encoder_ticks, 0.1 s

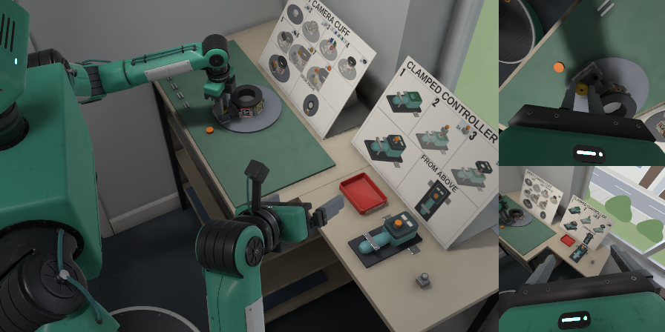R joints 41 40 -12 142 -119 88 -4, 498 -175 1315, 70 54 -47, 72 -56 42, 110. L joints 4 48 -1 102 49 -101 152, 476 503 927, 1 1 -100, 62 79 1, 23. Torso joints 780. Base. Camera 310 -667 2023, 13 64 -76, 97 -25 -4
2516,2503,1915,3661,691,3054,1997,110,2095,2596,2039,3209,2605,897,3773,23,780,0,0,2048

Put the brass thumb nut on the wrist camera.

2517,2502,1914,3661,691,3054,1997,110,2099,2619,2016,3204,2631,914,3656,10,780,0,0,2048
